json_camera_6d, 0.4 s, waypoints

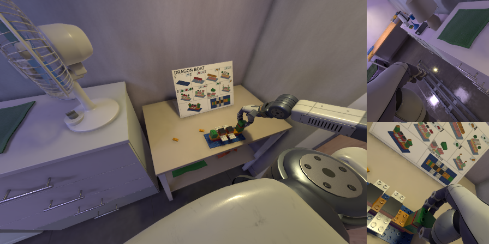R 320 2 657, 0 66 75, -28 -72 64, 26, tips 15 26 124, 24 67 125, 6 67 125, -10 42 56, -22 42 51. L -344 21 85, -1 71 70, 100 -2 4, 96, tips 15 12 123, 21 -106 124, 4 -106 125, -13 -107 122, -28 -104 102. Base. Head -29 48. Camera 598, 0 -67 -74
{"right": {"position": [0.320, 0.002, 0.657], "rotation": [-0.961, 0.205, -0.188, -0.278, -0.719, 0.637], "gripper": 0.026, "thumb": [0.015, 0.026, 0.124], "index": [0.024, 0.067, 0.125], "middle": [0.006, 0.067, 0.125], "ring": [-0.010, 0.042, 0.056], "little": [-0.022, 0.042, 0.051]}, "left": {"position": [-0.344, 0.021, 0.085], "rotation": [-0.040, -0.701, 0.712, 0.999, -0.018, 0.039], "gripper": 0.096, "thumb": [0.015, 0.012, 0.123], "index": [0.021, -0.106, 0.124], "middle": [0.004, -0.106, 0.125], "ring": [-0.013, -0.107, 0.122], "little": [-0.028, -0.104, 0.102]}, "base": [0.000, 0.000, 0.000], "head": [-0.511, 0.840]}

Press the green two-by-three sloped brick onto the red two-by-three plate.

{"right": {"position": [0.321, 0.004, 0.661], "rotation": [-0.960, 0.205, -0.188, -0.279, -0.718, 0.638], "gripper": 0.011, "thumb": [0.019, 0.051, 0.116], "index": [0.022, 0.053, 0.121], "middle": [0.005, 0.054, 0.120], "ring": [-0.010, 0.043, 0.056], "little": [-0.021, 0.042, 0.051]}, "left": {"position": [-0.344, 0.020, 0.085], "rotation": [-0.041, -0.701, 0.712, 0.999, -0.018, 0.039], "gripper": 0.096, "thumb": [0.015, 0.012, 0.123], "index": [0.021, -0.106, 0.124], "middle": [0.004, -0.106, 0.125], "ring": [-0.013, -0.107, 0.122], "little": [-0.028, -0.104, 0.102]}, "base": [0.000, 0.000, 0.000], "head": [-0.509, 0.840]}
